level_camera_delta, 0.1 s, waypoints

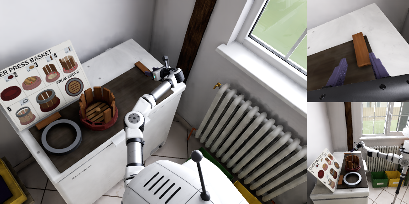R 103 1101 987, -56 57 60, 77 10 63, 50. Base. Camera 1167, 9 82 57, 99 -11 0

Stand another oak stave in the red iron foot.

R500509512510492493500 B500500500
